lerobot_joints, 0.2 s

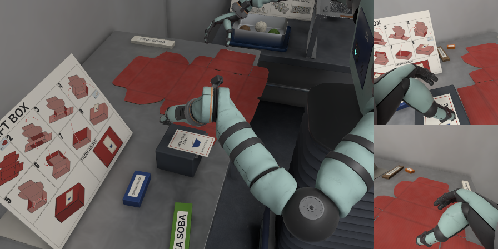R joints 24 74 -21 118 76 -58 89, 496 -276 945, 10 56 -82, 96 -27 -7, 66, tips 13 0 105, 18 78 106, 3 79 105. L joints 42 58 -34 114 74 -69 90, 522 158 944, -1 -57 -82, -99 -8 8, 65, tips 13 0 105, 18 -77 106, 3 -78 105. Torso joints 244. Base. Camera 356 842 1556, 17 -73 -67, -98 -21 -1
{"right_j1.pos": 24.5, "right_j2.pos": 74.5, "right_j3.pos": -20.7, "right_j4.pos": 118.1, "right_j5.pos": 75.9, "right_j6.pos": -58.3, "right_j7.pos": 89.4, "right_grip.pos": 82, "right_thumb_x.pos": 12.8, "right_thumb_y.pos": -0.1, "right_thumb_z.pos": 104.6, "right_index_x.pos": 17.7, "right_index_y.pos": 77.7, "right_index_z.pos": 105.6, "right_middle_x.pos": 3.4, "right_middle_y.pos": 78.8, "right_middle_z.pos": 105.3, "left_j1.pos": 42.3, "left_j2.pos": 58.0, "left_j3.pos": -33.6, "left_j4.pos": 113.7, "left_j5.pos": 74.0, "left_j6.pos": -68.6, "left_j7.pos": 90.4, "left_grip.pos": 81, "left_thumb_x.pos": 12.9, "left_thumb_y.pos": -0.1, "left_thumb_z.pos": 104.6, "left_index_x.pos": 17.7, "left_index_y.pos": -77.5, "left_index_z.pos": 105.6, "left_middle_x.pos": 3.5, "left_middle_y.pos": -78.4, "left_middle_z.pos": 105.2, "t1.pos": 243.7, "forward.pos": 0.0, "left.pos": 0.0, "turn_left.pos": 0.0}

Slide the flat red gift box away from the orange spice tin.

{"right_j1.pos": 17.7, "right_j2.pos": 77.2, "right_j3.pos": -17.9, "right_j4.pos": 114.0, "right_j5.pos": 78.0, "right_j6.pos": -50.3, "right_j7.pos": 80.4, "right_grip.pos": 69, "right_thumb_x.pos": 12.8, "right_thumb_y.pos": 6.2, "right_thumb_z.pos": 105.1, "right_index_x.pos": 17.7, "right_index_y.pos": 74.6, "right_index_z.pos": 106.1, "right_middle_x.pos": 3.4, "right_middle_y.pos": 77.0, "right_middle_z.pos": 105.3, "left_j1.pos": 46.1, "left_j2.pos": 49.0, "left_j3.pos": -38.2, "left_j4.pos": 108.9, "left_j5.pos": 67.5, "left_j6.pos": -70.0, "left_j7.pos": 92.4, "left_grip.pos": 56, "left_thumb_x.pos": 12.9, "left_thumb_y.pos": -11.2, "left_thumb_z.pos": 104.6, "left_index_x.pos": 17.7, "left_index_y.pos": -66.4, "left_index_z.pos": 105.6, "left_middle_x.pos": 3.5, "left_middle_y.pos": -66.3, "left_middle_z.pos": 105.2, "t1.pos": 243.8, "forward.pos": 0.0, "left.pos": 0.0, "turn_left.pos": 0.0}
